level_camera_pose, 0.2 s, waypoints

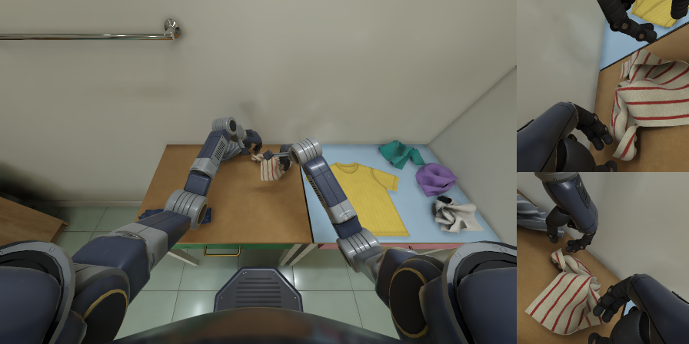R 108 565 437, 0 100 0, -9 0 100, 20, tips 15 29 124, 24 64 126, 6 65 126, -10 40 66, -21 39 60. L -30 607 552, -9 99 15, -86 0 -50, 20, tips 15 -30 124, 24 -64 125, 6 -64 125, -10 -41 66, -21 -39 60. Base. Head 0 54. Camera 1447, 0 82 58, 100 0 0
R527641359500600500491500600020t500500500i500500500m500500500r500500500l500500500 L493652388491599515414500450020t500500500i500500500m500500500r500500500l500500500 B500500500 E500500

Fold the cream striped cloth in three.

Rm500499500l500501499 L493654388491599514414500449020t500499500i500501499r499500500 B500499500 E499500
